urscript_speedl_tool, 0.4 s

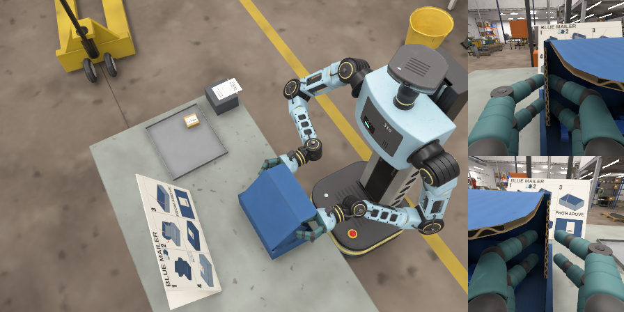R 22 1391 678, -86 2 -51, -51 -5 86, 20, tips 19 -18 131, 19 18 131, -19 18 131, -19 -18 131. L 130 1388 469, -92 1 -39, -39 5 92, 0, tips 18 6 129, 19 -8 131, -19 -7 129, -19 7 130. Base. Camera 1530, -6 87 49, 100 7 0

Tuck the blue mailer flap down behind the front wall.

speedl(in_tool([-0.001, 0.000, 0.005, 0.00, 0.00, 0.00]), a=5) # right
rq_move(210) # right
set_thumb([0.000, 0.000, 0.000]) # right
set_index([0.000, 0.000, 0.000]) # right
set_middle([0.000, 0.000, 0.000]) # right
set_ring([0.000, 0.000, 0.000]) # right
speedl(in_tool([0.000, 0.000, 0.000, 0.00, 0.00, 0.00]), a=5) # left
rq_move(255) # left
set_thumb([0.000, 0.000, 0.000]) # left
set_index([0.000, 0.000, 0.000]) # left
set_middle([0.000, 0.000, 0.000]) # left
set_ring([0.000, -0.002, -0.003]) # left
set_base([0.000, 0.000, 0.000])
